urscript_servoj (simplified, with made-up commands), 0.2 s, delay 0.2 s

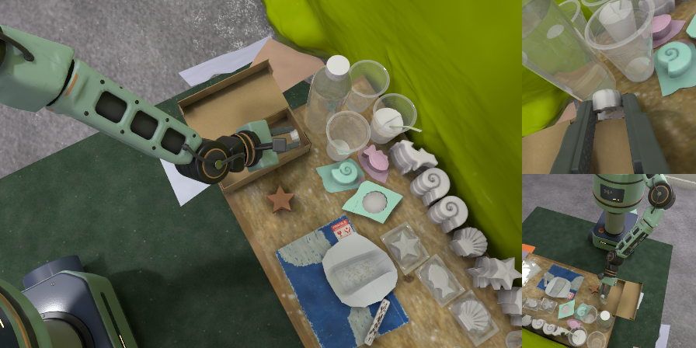R joints -51 109 -42 78 27 -36 -113, 677 139 125, 85 0 -53, -17 -95 -27, 23. Torso joints 27. Camera 462 -105 903, 14 25 -96, 88 -48 0
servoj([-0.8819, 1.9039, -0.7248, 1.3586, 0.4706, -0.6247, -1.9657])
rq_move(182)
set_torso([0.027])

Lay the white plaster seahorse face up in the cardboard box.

servoj([-0.9420, 1.9282, -0.7411, 1.2871, 0.6191, -0.5632, -2.3629])
rq_move(191)
